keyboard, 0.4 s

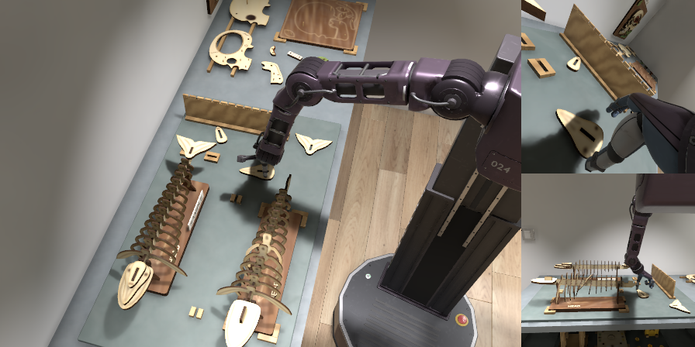R 18 1217 915, 0 100 0, 4 0 100, 74, tips 12 -4 104, 20 83 105, 5 82 105, -8 33 56, -18 33 50. Base. Camera 1289, 0 81 58, 100 0 0

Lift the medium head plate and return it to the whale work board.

> f32 s1 x1
